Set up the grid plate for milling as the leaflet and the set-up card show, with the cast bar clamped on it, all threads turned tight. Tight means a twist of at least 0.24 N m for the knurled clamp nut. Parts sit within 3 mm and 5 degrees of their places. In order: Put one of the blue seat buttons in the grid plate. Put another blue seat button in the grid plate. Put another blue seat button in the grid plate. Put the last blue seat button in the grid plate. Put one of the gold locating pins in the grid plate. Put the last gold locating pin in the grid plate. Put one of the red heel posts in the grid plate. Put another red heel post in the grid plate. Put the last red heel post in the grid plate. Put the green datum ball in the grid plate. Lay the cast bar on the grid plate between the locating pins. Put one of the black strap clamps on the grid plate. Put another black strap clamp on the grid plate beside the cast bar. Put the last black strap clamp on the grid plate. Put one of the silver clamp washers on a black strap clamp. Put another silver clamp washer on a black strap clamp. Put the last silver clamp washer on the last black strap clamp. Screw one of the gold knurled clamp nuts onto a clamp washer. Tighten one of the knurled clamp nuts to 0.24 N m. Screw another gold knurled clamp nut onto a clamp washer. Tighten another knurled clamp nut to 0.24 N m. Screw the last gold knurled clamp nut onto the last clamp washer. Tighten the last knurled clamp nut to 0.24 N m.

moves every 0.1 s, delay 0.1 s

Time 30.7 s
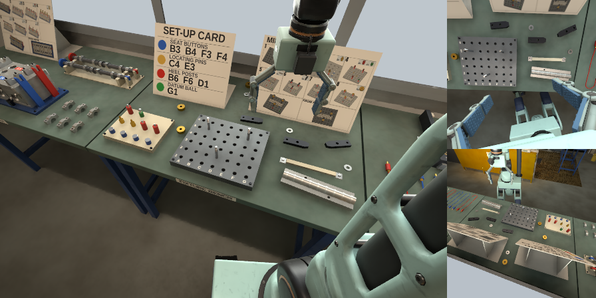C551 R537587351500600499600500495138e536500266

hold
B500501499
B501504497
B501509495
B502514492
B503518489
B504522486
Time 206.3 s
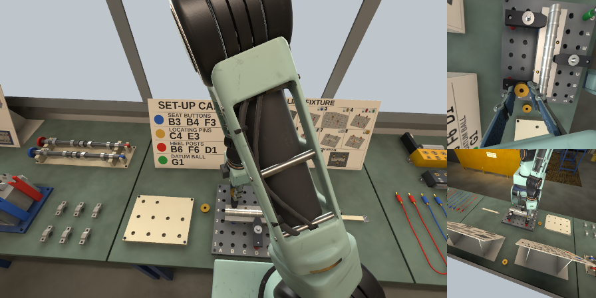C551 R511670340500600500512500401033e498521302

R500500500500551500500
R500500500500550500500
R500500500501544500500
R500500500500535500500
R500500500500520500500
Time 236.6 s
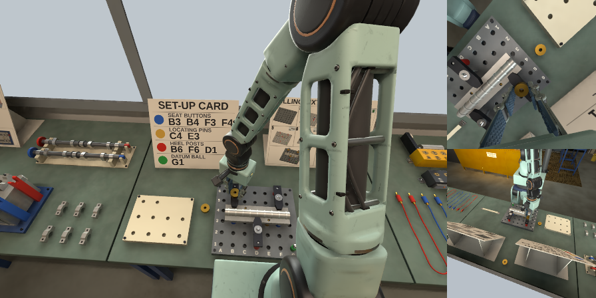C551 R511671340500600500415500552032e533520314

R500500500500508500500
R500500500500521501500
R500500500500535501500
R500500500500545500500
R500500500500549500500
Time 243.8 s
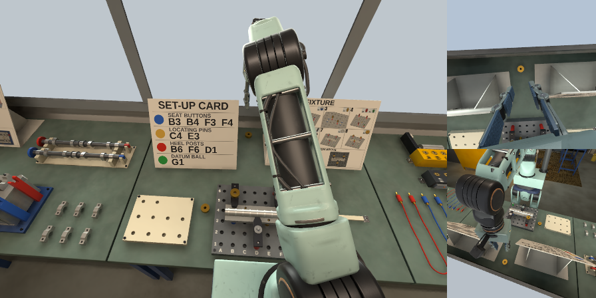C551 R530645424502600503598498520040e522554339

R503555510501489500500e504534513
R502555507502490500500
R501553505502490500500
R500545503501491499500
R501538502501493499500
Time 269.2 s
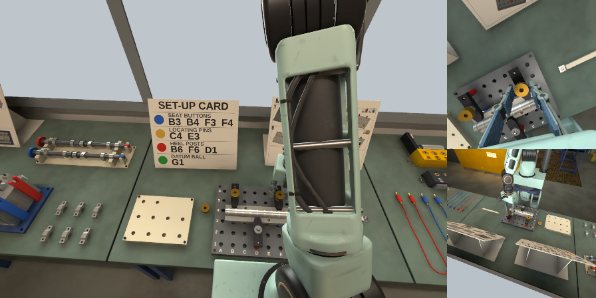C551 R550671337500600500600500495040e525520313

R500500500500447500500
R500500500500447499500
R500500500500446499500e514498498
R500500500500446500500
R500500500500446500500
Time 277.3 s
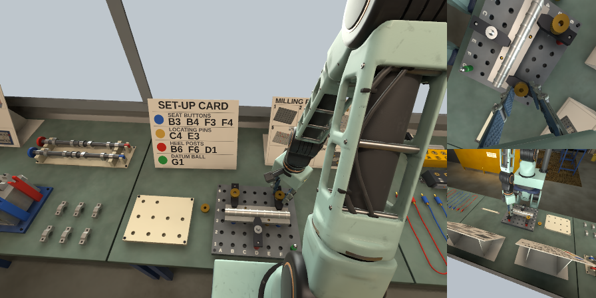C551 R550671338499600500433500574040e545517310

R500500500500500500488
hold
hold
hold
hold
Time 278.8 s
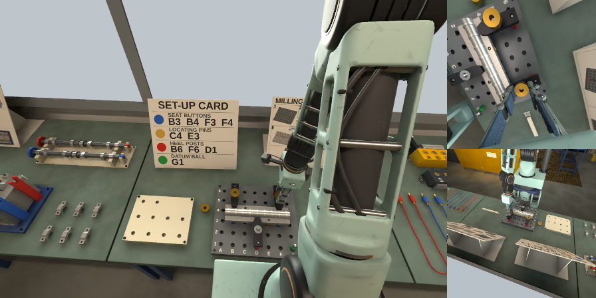C551 R550671337500600500535500594033e536518312

R500500500500553500500
R500500500500553500500
R500500500500553501500e479505503
R500500500500553501500
R500500500500553501500
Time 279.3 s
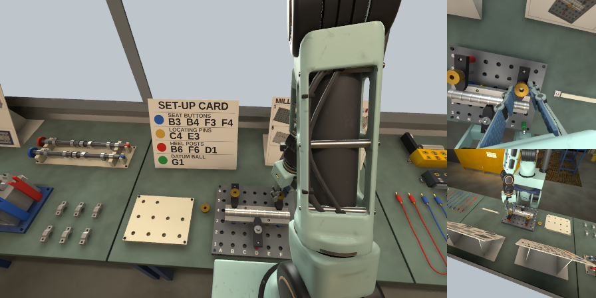C551 R550671337500600501598500520033e525520313

R500500500500553501500
R500500500500552501500
R500500500500553501500
R500500500500554501500e479509504
R500500500500554501500
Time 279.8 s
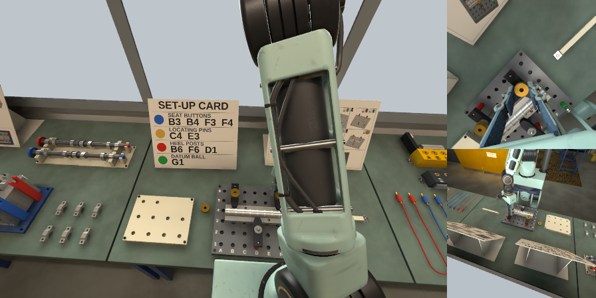C551 R550671337500600500570500428033e514524315

R500500500500553500500
R500500500500553500500
R500500500500554500500e482510501
R500500500500554500500
R500500500500553500500
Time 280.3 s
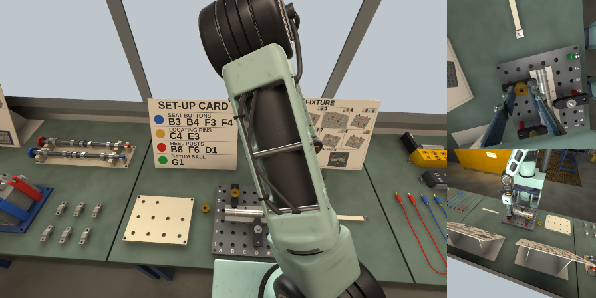C551 R550671338500600500477500403033e505529316

R500500500500552500500e484510502
R500500500500547500500
R500500500500537500510
R500500499500521500507
hold
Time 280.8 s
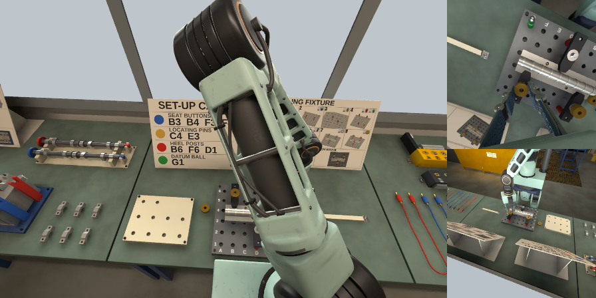C551 R550671338500600500413500451038e499533317

hold
R500500500500497500500
R500500500500485500500e501499500
R500500500500471500500
R500500500500458500500
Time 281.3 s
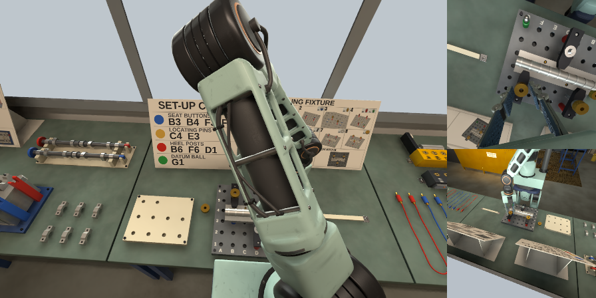C551 R550671337500600500420500440040e500532317

R501500501500450500500
R500500500500447500500e513491498
R499500500500447499500
R500500499500446499500
R500500500500446500500
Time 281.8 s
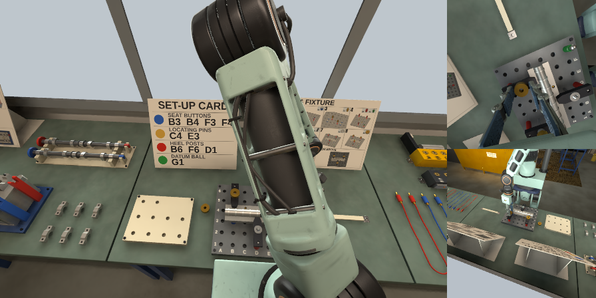C551 R550671337500600500501500400040e509527315

R501500500500446500500e518492499
R500499501500446500500
R500500500500447500500
R500500500500447500500
R500500500500447499500
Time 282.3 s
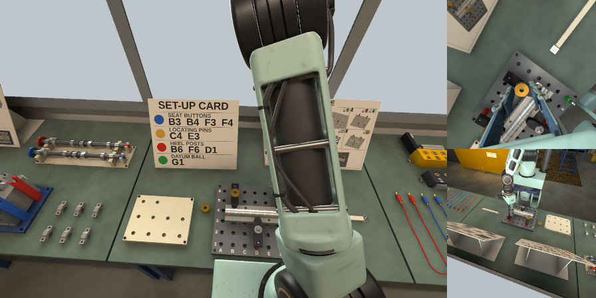C551 R550671337499600500585501447040e519522314

R500500500500446499500e517494497
R500500500500447500500
R500500500500446500500
R500500500500447499500
R500499500500446499500
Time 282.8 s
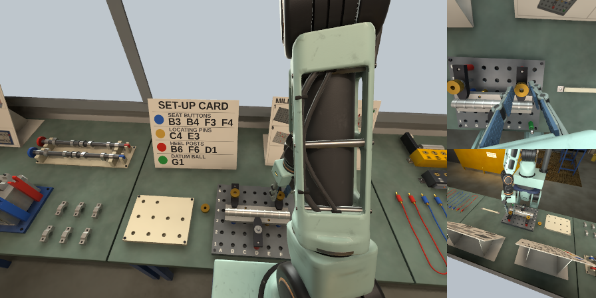C551 R550671337500600501590500544040e530519313

R500499500500446500500e515497498
R500500500500447500500
R500500501500446499500
R500500500500448499500
R500500500500447500500
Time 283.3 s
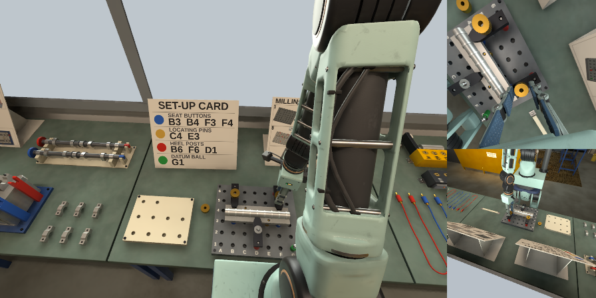C551 R550671338500600500511500599040e538518312

R500500500500447500500
R500500500500455500500
R500500500500464499500
R500500500500480500500
R500500500500493500500
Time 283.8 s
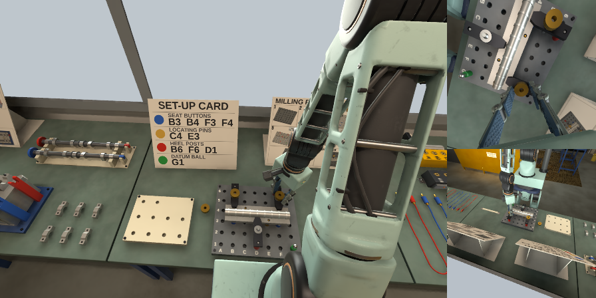C551 R550671338500600501434500575040e545517310

hold
hold
R499500499500501500480
hold
R500500500
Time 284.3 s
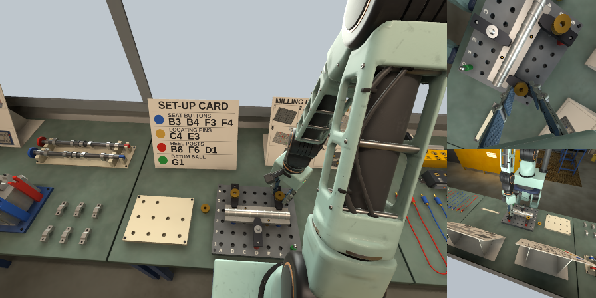C551 R550671337500600500433500574037e544517310

hold
hold
hold
R500500501500502500500
R500500501500514500500
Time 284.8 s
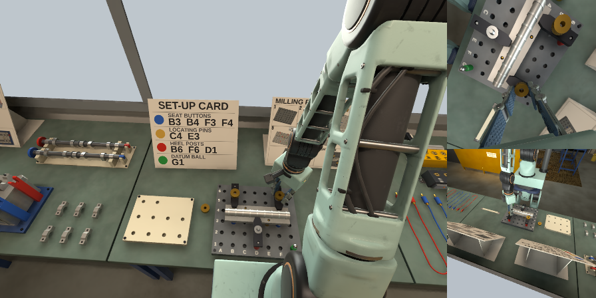C551 R550671337500600500433500574033e544517310

R500500501500528500500
R500500501500540501500e488501502
R500500500500548501500
R500500500500550500500
R500500500500551500500
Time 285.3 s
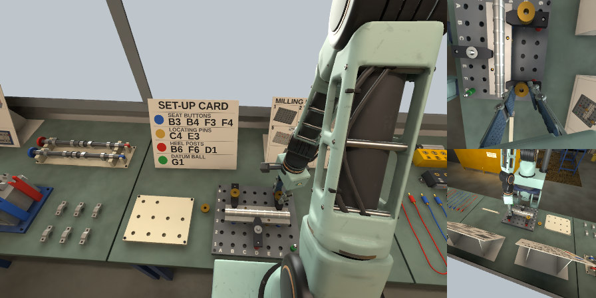C551 R550671337499600500492500600033e538518311

R500500500500552500500
R500500500500552500500
R500500500500551500500
R500500500500551501500e481504503
R500500500500551501500
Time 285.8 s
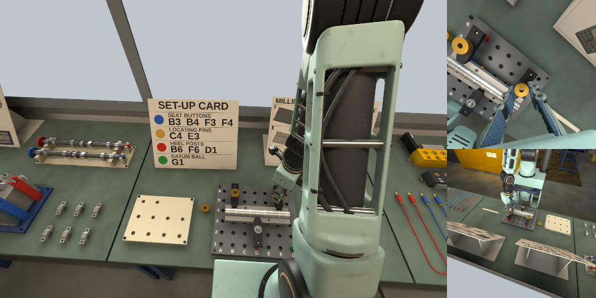C551 R550671337500600500578500562033e530519313

R500500500500551500500
R500500500500551501500
R500500500500551501500
R500500500500551501500e479508504
R500500500500549501500
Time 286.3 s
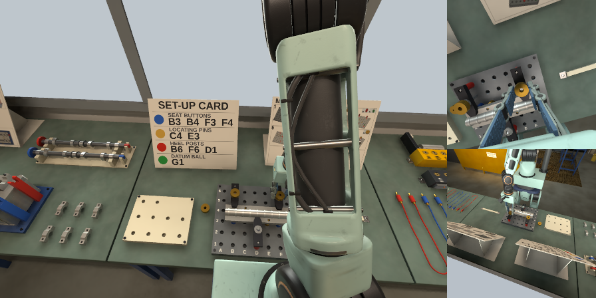C551 R550671338500600501596500471033e519522314

R500500500500543501500
R500500500500536501500
R500500500500531501500
R500500500500526501500
R500500500500523501500
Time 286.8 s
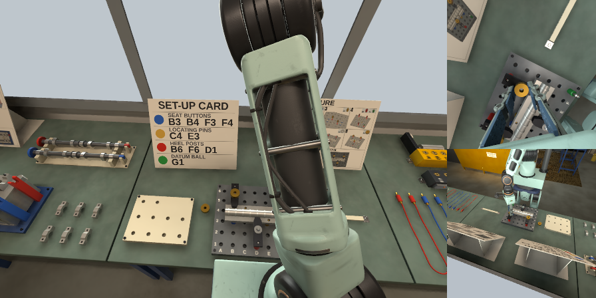C551 R550671338500600500553500415033e512525315

R500500500501523500500e491504501
R500500500501523500500
R500500500501522500500
R500500500500517500500
R500500500500511500500
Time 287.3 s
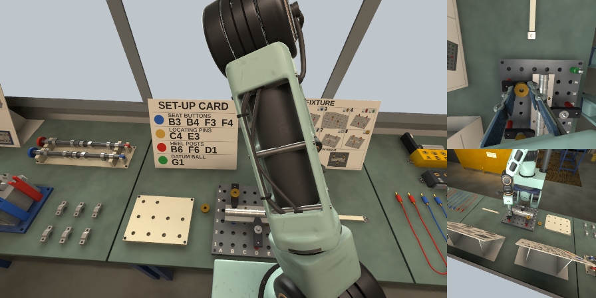C551 R550671338500600500515500401033e508527316

R500500500501508500500
R500500500501508500500
R500500500500499500500
hold
hold
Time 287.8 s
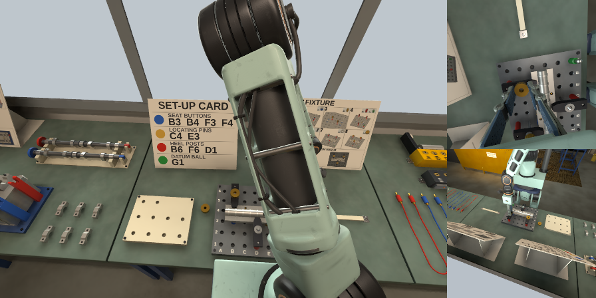C551 R550671338500600500507500400033e508527316

hold
hold
R500500500500505500500
R500500500500511500500
R500500500500513500500
R500500500500511500500
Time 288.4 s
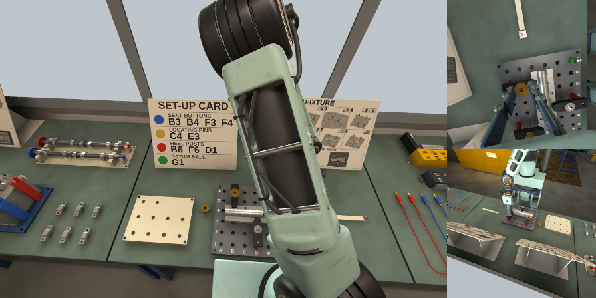C551 R550671338500600500498500400033e507528316

hold
hold
R500500500500502500510
R500500500500502500507
hold
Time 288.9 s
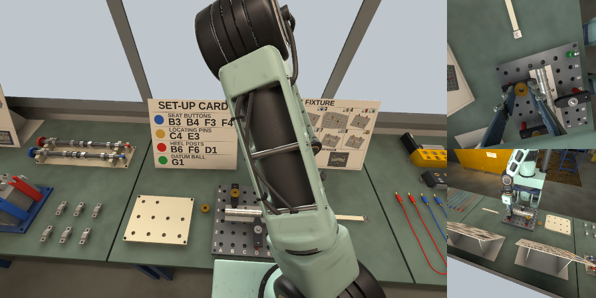C551 R550671338500600500491500400038e506528316

R500500500500500500500
R500499500
R500493500
R500485500500499500500
R497475501500495500500
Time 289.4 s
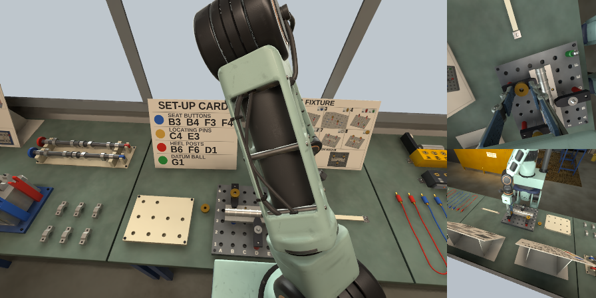C551 R550669338500600500491500400040e506526313

R492468502500489500500e491482472
R483468505500486500500
R473473509500484500505
R464482513499483500500
R458491514499482500500
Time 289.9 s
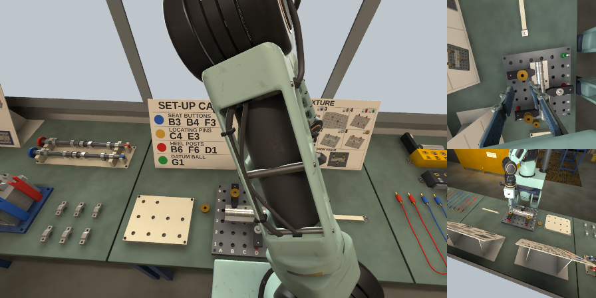C551 R541654341500600501513501401040e500518298

R456497515500482500500
R459500514500484500500e484505492
R466505512500486501500e486507497
R473508509500489501500e490507502
R483509505500492501500
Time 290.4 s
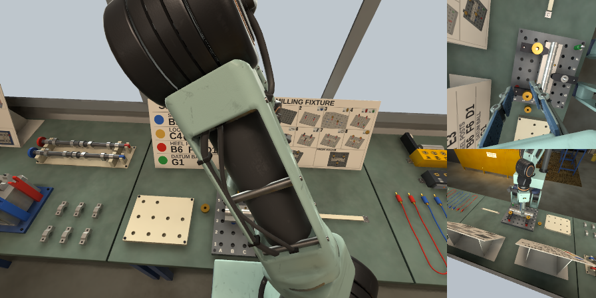C551 R521654347500600500542500409045e492520294

R492509502500494500500
R498506501
R499502501
R500500500
hold
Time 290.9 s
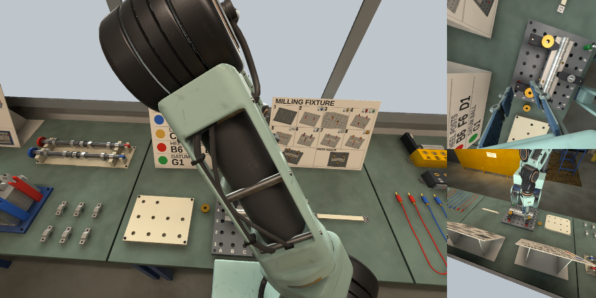C551 R517657348500600499548499412045e491522296

B499500500
B490500500
B475500500
B460500500
B453500501
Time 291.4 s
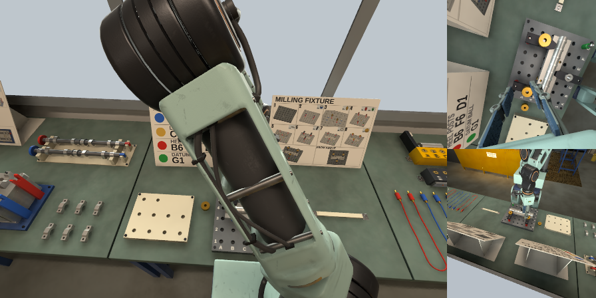C551 R517657348500600499548499412045e491522293

B454500501
B463501500
B479501500
hold
hold
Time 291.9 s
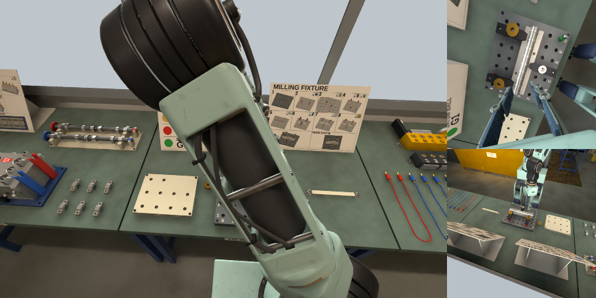C551 R517657349500600500548500412045e491521297

hold
hold
hold
hold
R496494501500499500500
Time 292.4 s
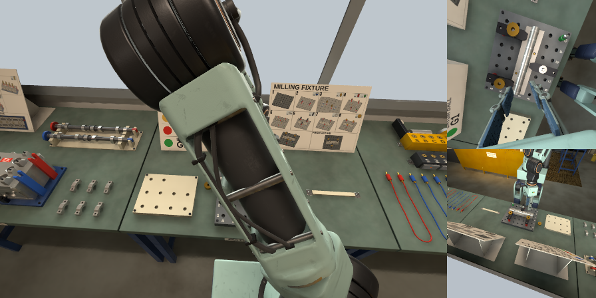C551 R517657348500600500548500412045e491522296

R489489503500498500500
R475489508500496500500
R461493512500495500500
R452499514500495500500
R452506514500494500500
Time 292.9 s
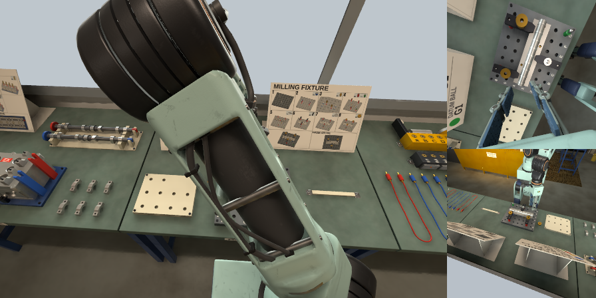C551 R505653352500600500553500415045e486523291

R457520514500494500500e477523506
R466533511500494500500e478528513
R475544508500494501500e483529519
R484548505501494501500e489528523
R493544503501495501500e493524521
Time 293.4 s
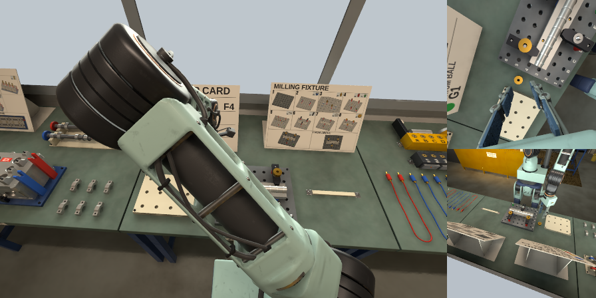C551 R486669358501600499562498422045e475538299

R497536501501496501500e497519518
R499527500501497501500e499514514
R500517500e501509509
R501508500e501504504
hold
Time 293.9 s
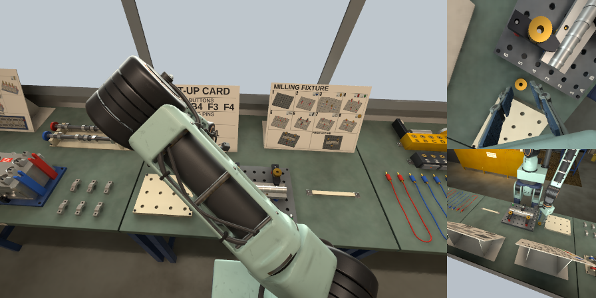C551 R484684358500600500567499425045e474545305

hold
hold
hold
R500500501
hold
R500500501
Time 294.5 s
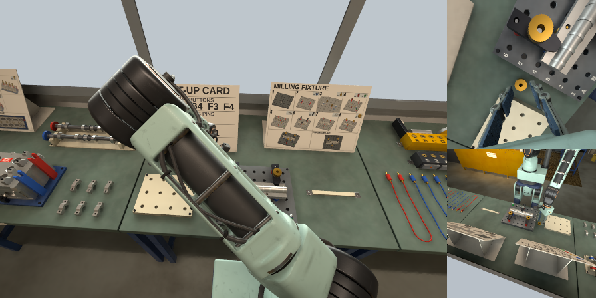C551 R484684358500600500567500425045e474545305

hold
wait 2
R500507500
R501513501
R501515501
R500513500500500501495
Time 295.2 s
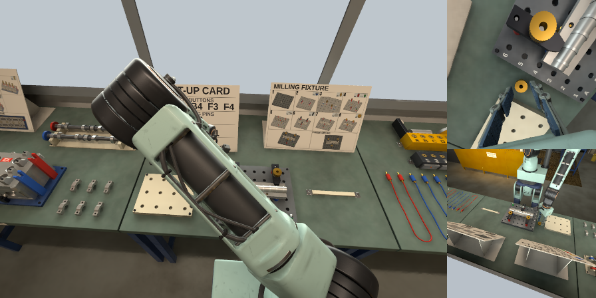C551 R485688359500600500567500425045e474548307

R500509500
R500504500
R500501500
hold
R500500500500500500487
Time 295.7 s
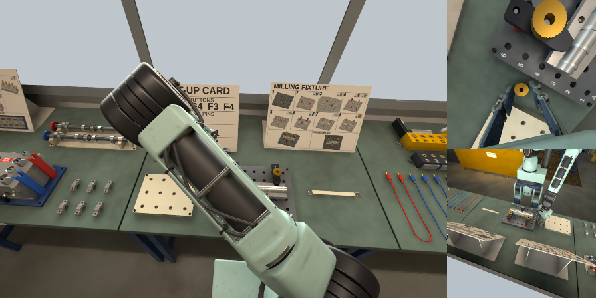C551 R484691359499600500567500425040e474549309

hold
hold
hold
R500498500500499500500
R501492500500498500490
